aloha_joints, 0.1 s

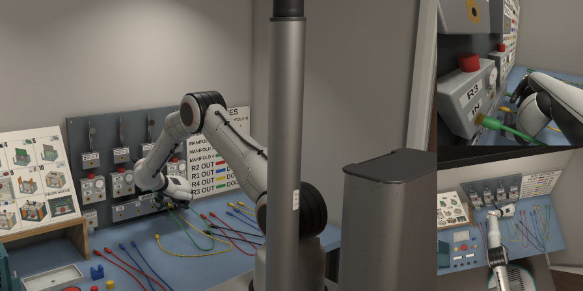R joints 3 55 77 121 -54 -9, 837 -203 54, 50 -15 -85, -11 -99 10, 12, tips 24 43 154, 24 91 157, 9 61 105, -14 57 92, -30 55 84. Torso joints 579. Base. Camera -507 652 689, 75 -61 -25, -63 -77 -1
[0.051, 0.960, 1.346, 2.111, -0.944, -0.161, 0.09, 0.024, 0.043, 0.154, 0.024, 0.091, 0.157, 0.009, 0.061, 0.105, -0.014, 0.057, 0.092, -0.030, 0.055, 0.084, 0.579, 0.000, 0.000, 0.000]

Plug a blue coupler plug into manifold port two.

[0.051, 0.872, 1.454, 2.094, -0.938, -0.140, 0.09, 0.024, 0.043, 0.154, 0.024, 0.091, 0.156, 0.008, 0.061, 0.105, -0.014, 0.057, 0.093, -0.030, 0.055, 0.084, 0.579, 0.000, 0.000, 0.000]
